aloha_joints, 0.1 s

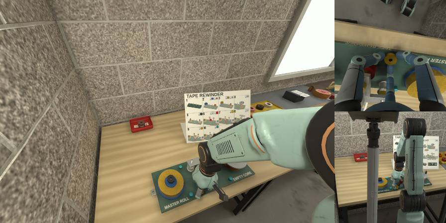R joints -7 7 131 -3 32 -76, 320 42 17, -1 0 -100, 9 100 0, 29, tips 0 -22 146, 20 12 146, -19 11 147. Torso joints 185. Base. Camera 65 205 619, 81 -5 -58, -6 -100 0
[-0.125, 0.123, 2.286, -0.046, 0.554, -1.320, 0.20, 0.000, -0.022, 0.146, 0.020, 0.012, 0.146, -0.019, 0.011, 0.147, 0.185, 0.000, 0.000, 0.000]

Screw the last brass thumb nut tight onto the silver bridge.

[-0.125, 0.123, 2.286, -0.046, 0.554, -1.320, 0.08, 0.000, -0.018, 0.146, 0.016, 0.009, 0.147, -0.016, 0.010, 0.147, 0.185, 0.000, 0.000, 0.000]
